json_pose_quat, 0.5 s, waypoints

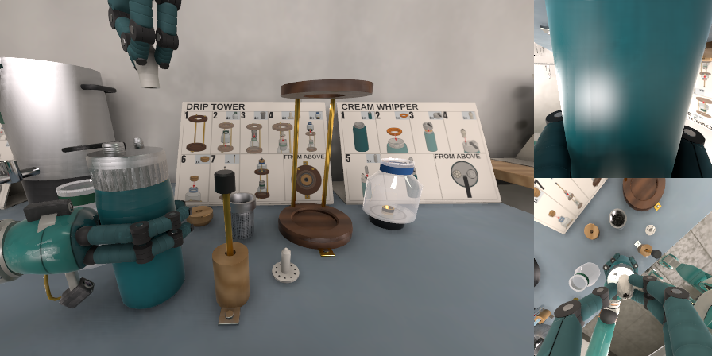R 460 71 292, 0 -2 -100, -77 -64 1, 14, tips 0 -15 145, 12 15 146, -12 16 146. L 458 60 100, 36 -93 -1, 93 36 1, 33, tips 0 27 144, 12 -23 145, -12 -23 145. Base. Head -10 17. Camera 194 -16 228, 94 -17 -30, -17 -98 0
{"right": {"position": [0.460, 0.071, 0.292], "rotation": [0.008, 0.905, -0.426, 0.005], "gripper": 0.014, "thumb": [0.000, -0.015, 0.145], "index": [0.012, 0.015, 0.146], "middle": [-0.012, 0.016, 0.146]}, "left": {"position": [0.458, 0.060, 0.100], "rotation": [0.580, 0.405, 0.585, -0.396], "gripper": 0.033, "thumb": [0.000, 0.027, 0.144], "index": [0.012, -0.023, 0.145], "middle": [-0.012, -0.023, 0.145]}, "base": [0.000, 0.000, 0.000], "head": [-0.176, 0.301]}

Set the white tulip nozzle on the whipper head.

{"right": {"position": [0.464, 0.098, 0.256], "rotation": [0.007, 0.960, -0.279, 0.003], "gripper": 0.000, "thumb": [0.000, -0.002, 0.139], "index": [0.012, 0.005, 0.142], "middle": [-0.012, 0.006, 0.143]}, "left": {"rotation": [0.581, 0.407, 0.587, -0.390], "gripper": 0.017, "thumb": [0.000, 0.002, 0.134], "index": [0.012, -0.016, 0.144], "middle": [-0.012, -0.014, 0.143]}, "base": [0.001, 0.000, 0.000], "head": [-0.177, 0.301]}
